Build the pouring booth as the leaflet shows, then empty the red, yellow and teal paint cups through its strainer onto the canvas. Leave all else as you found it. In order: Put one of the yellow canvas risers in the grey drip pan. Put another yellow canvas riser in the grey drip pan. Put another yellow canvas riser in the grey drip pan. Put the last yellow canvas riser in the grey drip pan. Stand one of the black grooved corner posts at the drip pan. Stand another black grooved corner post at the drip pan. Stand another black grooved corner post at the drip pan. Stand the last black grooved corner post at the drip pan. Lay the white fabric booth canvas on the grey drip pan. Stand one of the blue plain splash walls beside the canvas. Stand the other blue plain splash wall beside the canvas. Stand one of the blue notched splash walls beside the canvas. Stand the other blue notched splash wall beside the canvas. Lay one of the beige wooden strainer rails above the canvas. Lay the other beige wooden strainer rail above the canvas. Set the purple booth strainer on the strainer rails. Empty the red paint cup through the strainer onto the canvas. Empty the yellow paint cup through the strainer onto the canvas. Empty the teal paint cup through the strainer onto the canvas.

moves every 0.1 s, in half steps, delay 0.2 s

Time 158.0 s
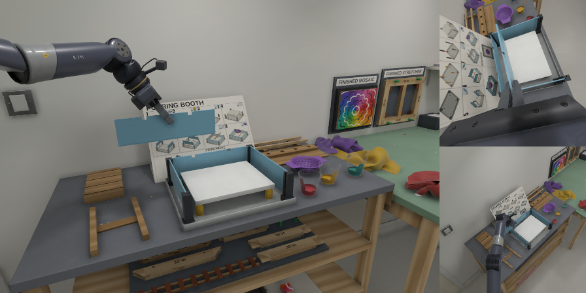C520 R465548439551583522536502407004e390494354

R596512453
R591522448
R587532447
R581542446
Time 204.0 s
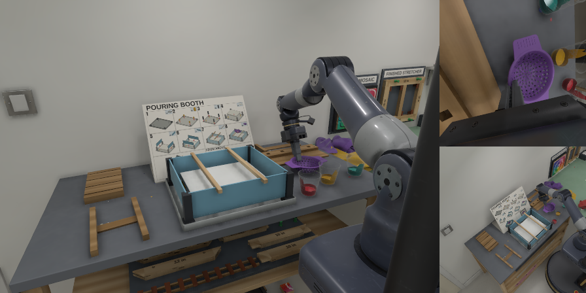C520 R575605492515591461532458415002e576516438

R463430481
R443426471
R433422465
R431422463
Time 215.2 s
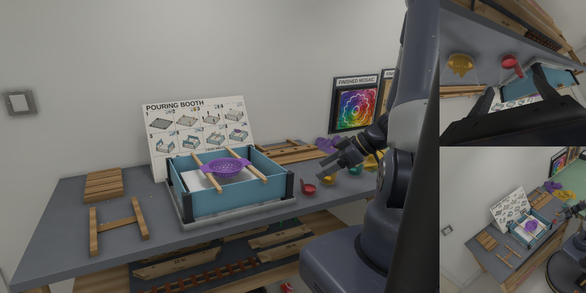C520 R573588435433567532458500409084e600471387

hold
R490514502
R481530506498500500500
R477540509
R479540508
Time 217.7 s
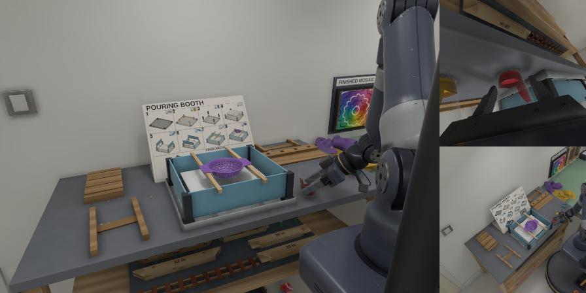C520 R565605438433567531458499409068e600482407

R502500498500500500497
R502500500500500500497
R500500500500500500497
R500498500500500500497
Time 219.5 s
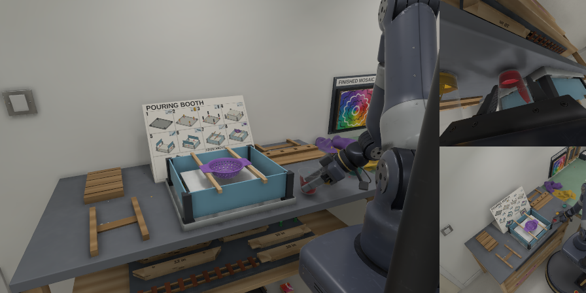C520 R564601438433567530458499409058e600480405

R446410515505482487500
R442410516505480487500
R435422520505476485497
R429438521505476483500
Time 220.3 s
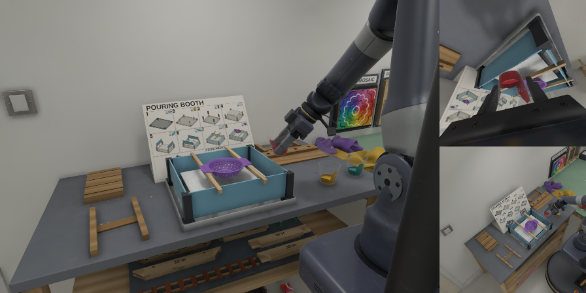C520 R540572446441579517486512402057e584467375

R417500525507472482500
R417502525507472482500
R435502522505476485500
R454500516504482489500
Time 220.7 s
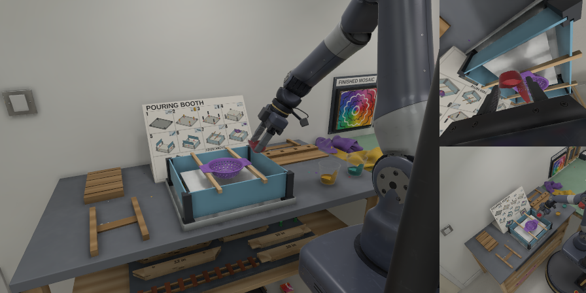C520 R524572451450586510509516402057e577469382

R477498507503492495500
hold
hold
hold
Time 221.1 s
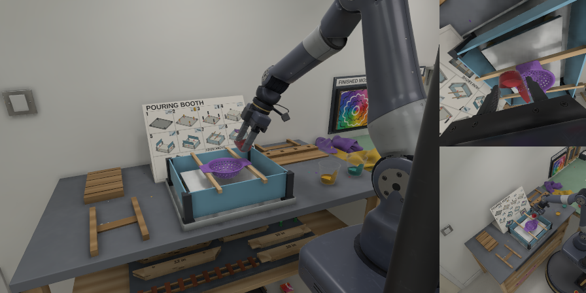C520 R515573454455589507520517404057e571472388

R502498500
hold
R502498500
R504498499
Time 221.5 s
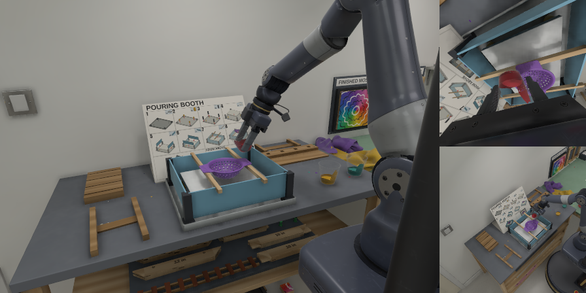C520 R515573454455589507520518404057e571472388

hold
R502498500
hold
hold
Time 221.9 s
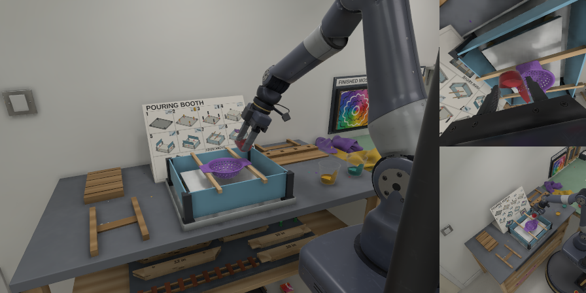C520 R515573454455589507520518404057e571472388

R488498490495500507500
R474498483489500515500
R463500477484500522500
R456500474481500526500
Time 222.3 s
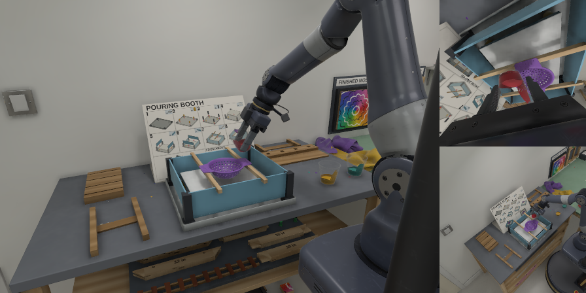C520 R513572453452588505519516403057e571472388

R453500471481500528500
R455500473481500528500
R461502478483500526500
R470508482486500521500
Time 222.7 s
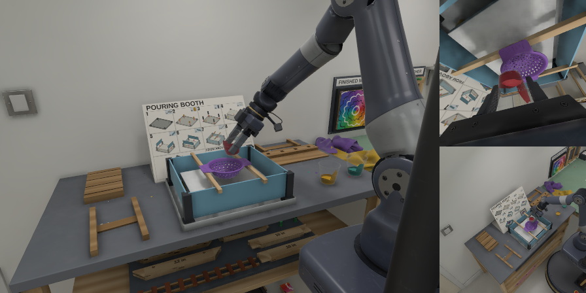C520 R503573448436577494517506402057e569474392

R483520487492500512500
R493530495
R497524505
R496514511
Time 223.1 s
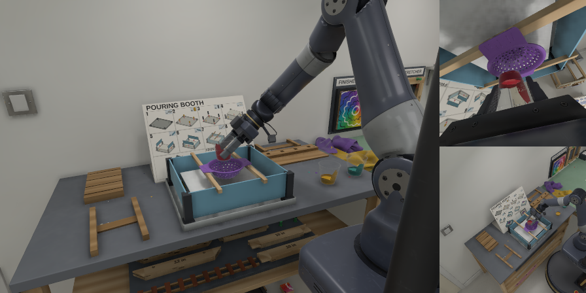C520 R497576445427568488517500401057e567477397

R497504517
R495500517
R498498511
R501498504
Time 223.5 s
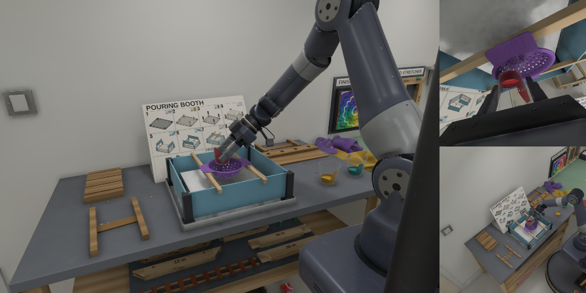C520 R496579447427568488517500401057e565479400

hold
hold
hold
R502478498
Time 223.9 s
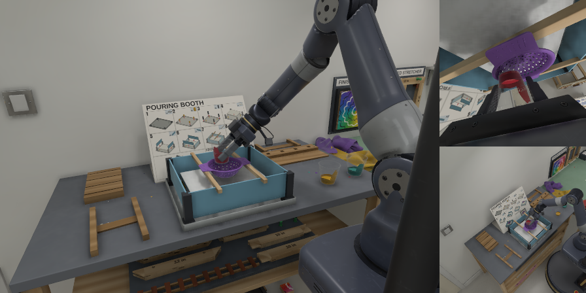C520 R496579449427568488517500401057e564480401

R505458497
R523462503508500490500
R543478509516500478500
R553490511519500472500
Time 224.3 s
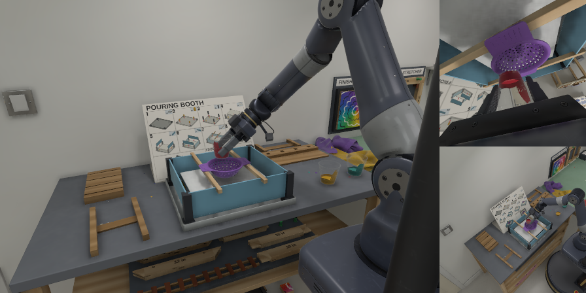C520 R497574448428568488517500401057e566478399

R556498513520498469500
R556502515520500469500
R552500514523500471500
R539500510523500471500
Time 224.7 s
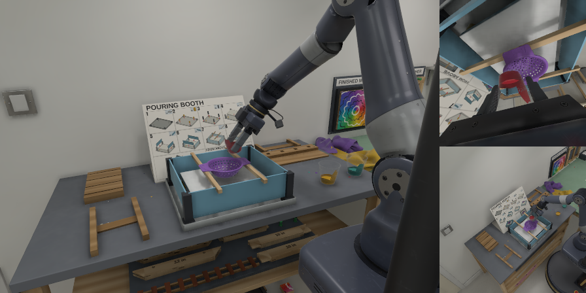C520 R508572451444583499519511402057e570474391

R524500505522500469500
R510500500520500467500
R504500497520500469500
R500500498522500469500
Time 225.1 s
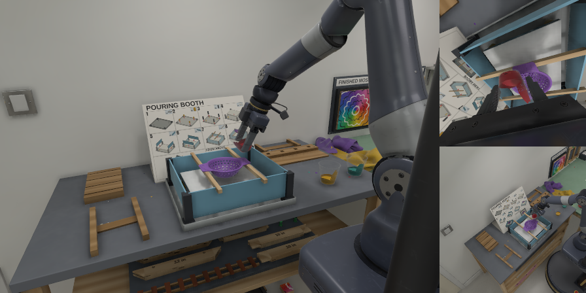C520 R515573453464592513522522405057e571471385

R499500496522500469500
R497500496521500471500
R497502496520500469500
R500502498522500469500
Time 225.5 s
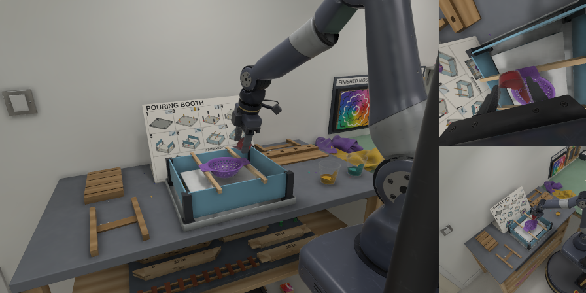C520 R514573453486595528529531409057e567470381

R500502500522500469500
R500500498522500469500
R500498498522500469500
R500494498521500471500
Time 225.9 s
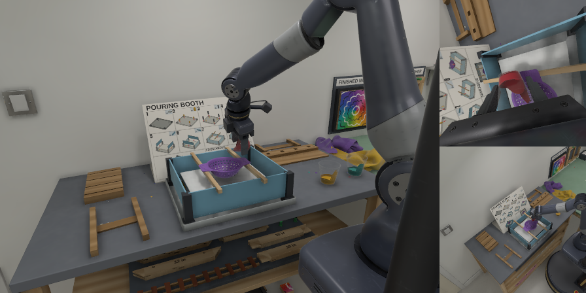C520 R514573452508590543537537415057e561472380

R497488496521500471500
R497486495522500469500
R495486495522500469500
R495484495520500469500
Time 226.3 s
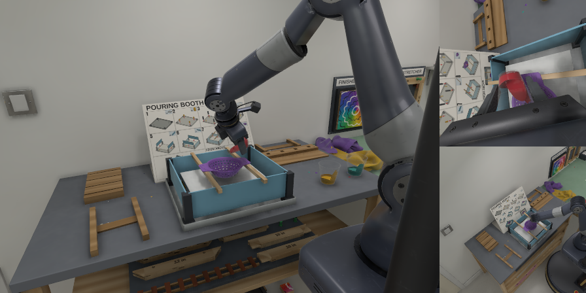C520 R513572452527578556546541421057e553474380

R494484493520500469500
R492486491521500471500
R490486492521500471500
R492486493519500474500
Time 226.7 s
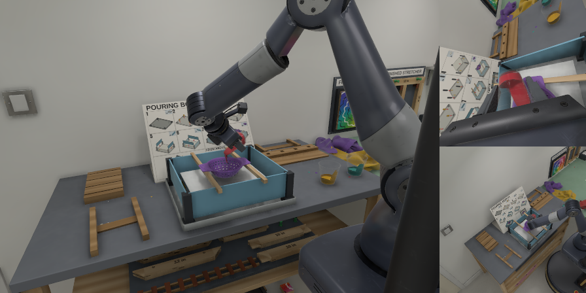C520 R511569451543560568556541428057e544479379

R492488493517500476500
R492490491517500474500
R490490490519500474500
R490492492517500476500
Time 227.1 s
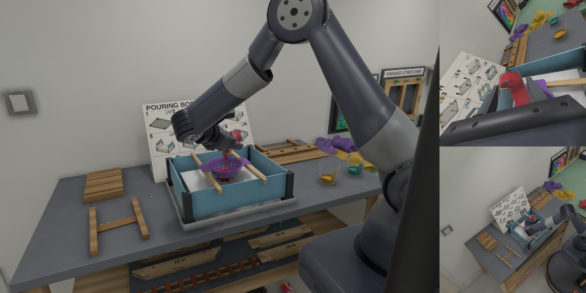C520 R509566449553540575564538434057e535484379

R494492493514500481500
R499494496508500490500
R502498498
hold
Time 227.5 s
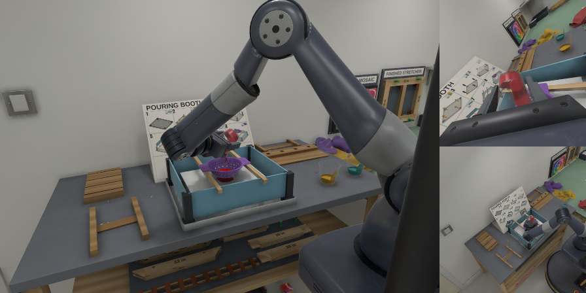C520 R506564448558522578570535438057e528490379

hold
hold
hold
hold
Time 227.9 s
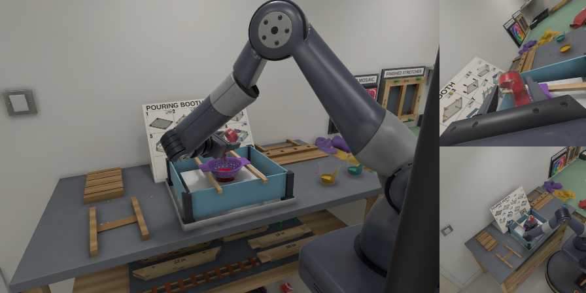C520 R506565447558522579570535438057e527491379

hold
hold
hold
hold
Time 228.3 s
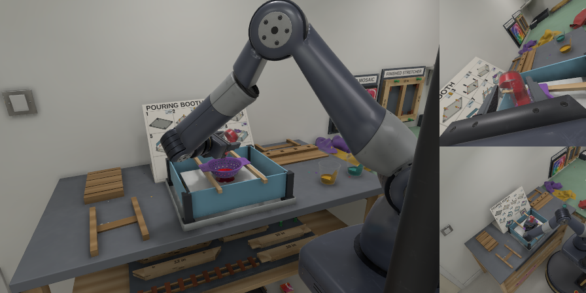C520 R506565447558522578570535438057e527491379

hold
hold
hold
hold
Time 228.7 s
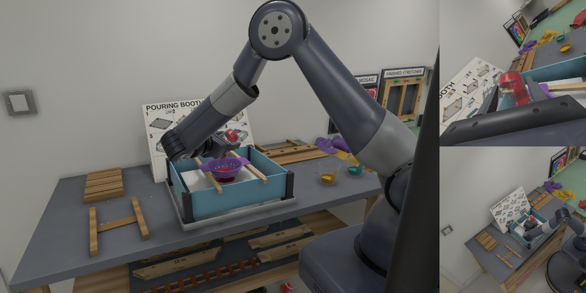C520 R506565447558522578570535438057e527491379

hold
hold
hold
hold
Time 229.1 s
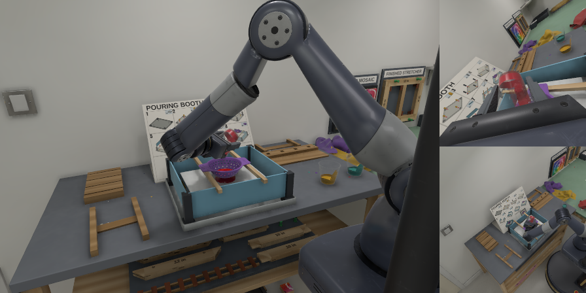C520 R506565447558522578570535438057e527491379

hold
hold
hold
hold
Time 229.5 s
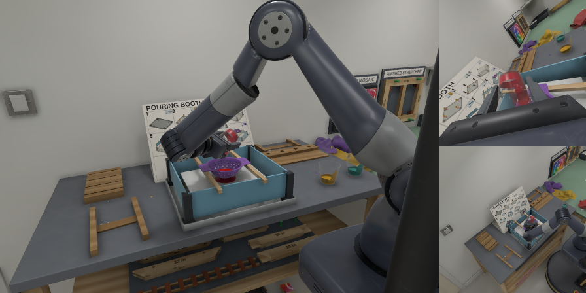C520 R506565447558522578570535438057e527491379

hold
hold
hold
hold
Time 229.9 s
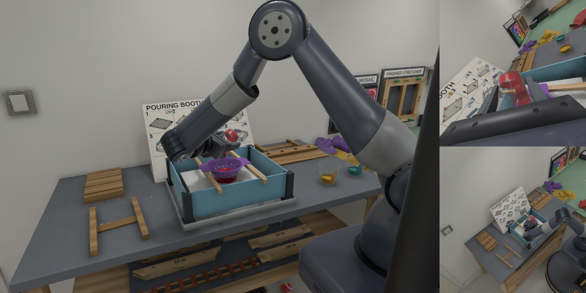C520 R506565447558522578570535438057e527491379

hold
hold
hold
hold
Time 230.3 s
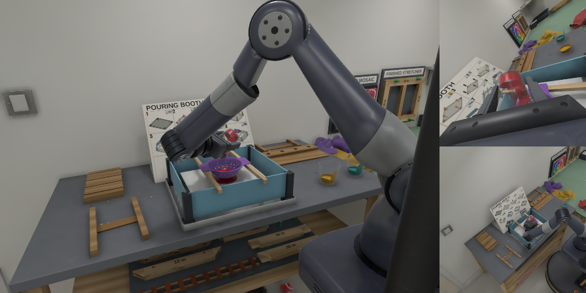C520 R506565447558522578570535438057e527491379

hold
hold
hold
hold
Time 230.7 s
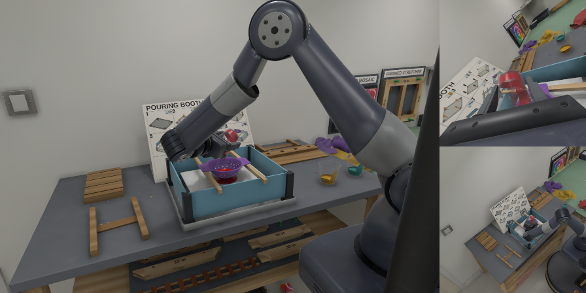C520 R506565447558522578570535438057e527491379

hold
hold
hold
hold
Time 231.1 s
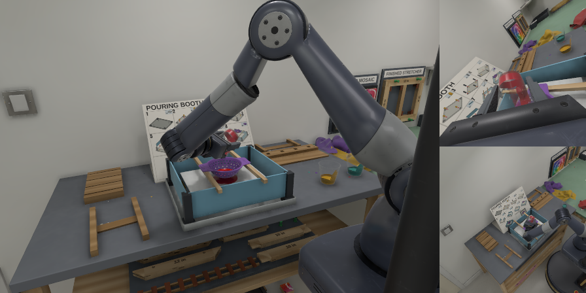C520 R506565447558522578570535438057e527491379

hold
hold
hold
hold
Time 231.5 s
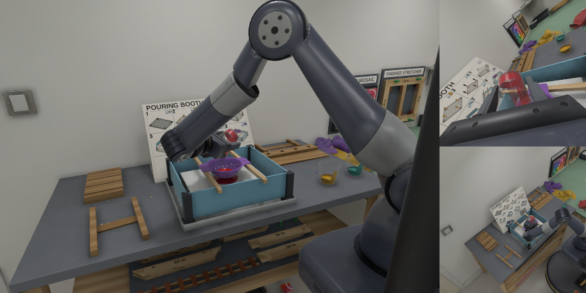C520 R506565447558522578570535438057e527491379

hold
hold
hold
hold
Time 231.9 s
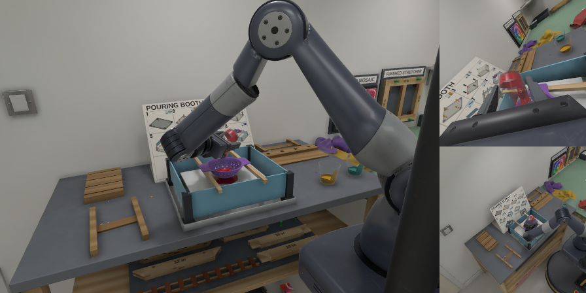C520 R506565447558522578570535438057e527491379

hold
hold
R509502502494500509500
R514506507486500519500
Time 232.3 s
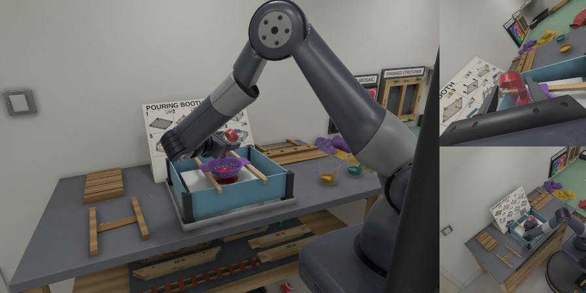C520 R506565447558522578570535438057e527491379

R516508509481500526500
R514510509479500529500
R514510507479500529500
R514510507481500528500
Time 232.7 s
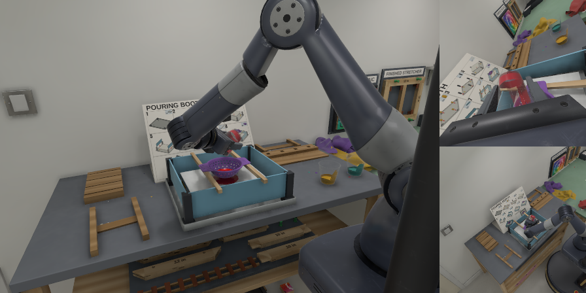C520 R509566449554538575565538434057e532486379

R514510507481500528500
R514512507479500529500
R511514506478500531500
R511514506478500531500
